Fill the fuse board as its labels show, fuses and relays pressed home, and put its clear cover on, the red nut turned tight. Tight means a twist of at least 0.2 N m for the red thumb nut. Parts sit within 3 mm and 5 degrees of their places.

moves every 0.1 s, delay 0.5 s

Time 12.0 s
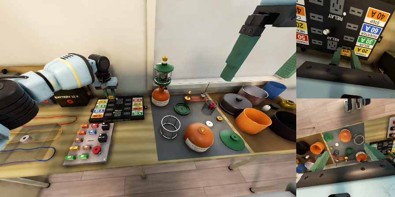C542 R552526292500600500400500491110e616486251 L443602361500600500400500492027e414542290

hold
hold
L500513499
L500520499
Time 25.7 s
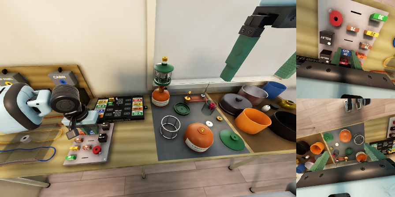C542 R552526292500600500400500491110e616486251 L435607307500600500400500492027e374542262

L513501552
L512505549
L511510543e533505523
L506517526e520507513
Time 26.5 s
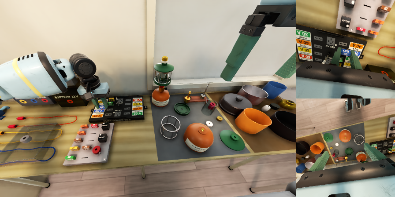C542 R552526292500600500400500491110e616486251 L443594336500600499400500492027e392537279

Le500502500
L500501500
hold
hold
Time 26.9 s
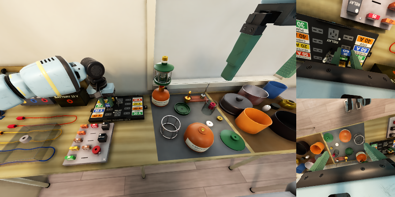C542 R552525292500600500400500491110e616486251 L444601343500600500400500492027e397540282

hold
L500502500
L499505500
L499508500
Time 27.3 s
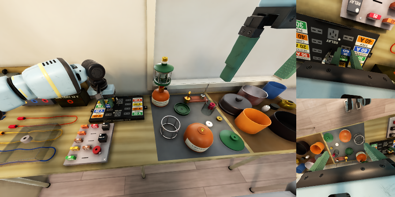C542 R552526292500600500400500491110e616486251 L444602343500600500400500492027e397541282

L500508500
L500506500
L500505500
hold
hold
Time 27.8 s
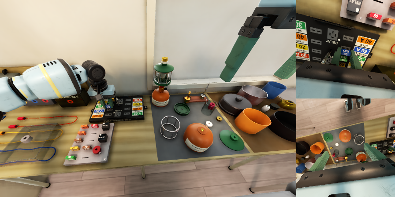C542 R552526292500600500400500491110e616486252 L444603343500600500400500492027e397541283

L500512500
L500520500
L499520500
L499521500
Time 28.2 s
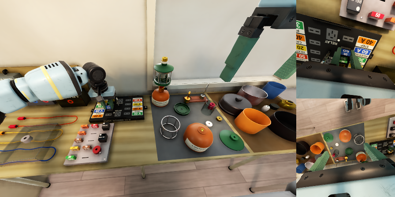C542 R552526292500600500400500491110e616486252 L444605344500600501400500492027e397542283

L499517500
L499513500
L499504500
L499499500
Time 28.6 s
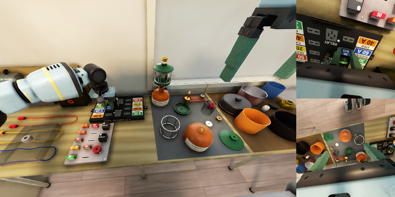C542 R552526292500600500400500491110e616486252 L444606344500600501400500492027e397543284

L499498500
hold
hold
L500500500
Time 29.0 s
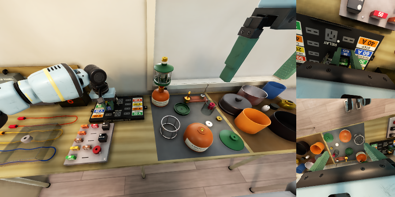C542 R552526292500600500400500491110e616486252 L444607344500600501400500492027e397544283

hold
hold
hold
L500500499500500500511
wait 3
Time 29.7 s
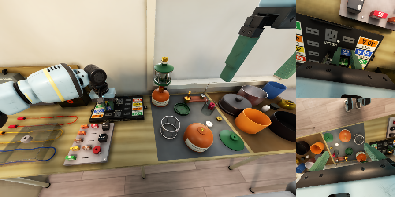C542 R552526292500600500400500491110e616486251 L444607343500600500400500492027e397544283

L500496501
L499486501
L496477496
L488473485
L480477473
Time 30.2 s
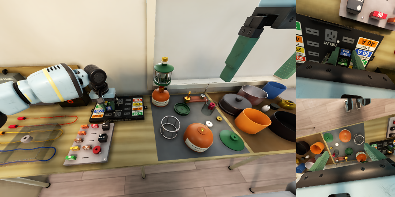C542 R552526292500600500400500491110e616486252 L444607343500600500400500492038e397544283

L473487464
L469497459e461496467
L467500457e462496463
L470506460
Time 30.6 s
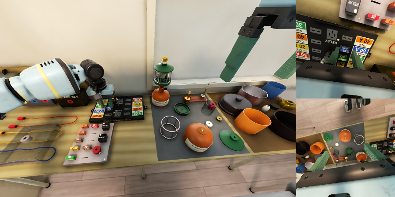C542 R552526292500600500400500491110e616486251 L443600342500600500400500492038e396542282

L478520470
L486531482
L494528493
L499520498
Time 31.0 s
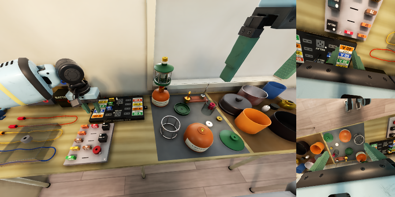C542 R552526292500600500400500491110e616486252 L431595326500600501400500492038e382538271

L501511500
L500506500
hold
hold
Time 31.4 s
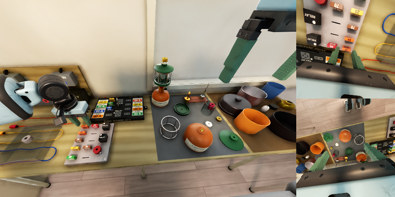C542 R552527293500600500400500491110e616486252 L423605315500600500400500492038e371542259

L500500500500500500461
hold
hold
hold
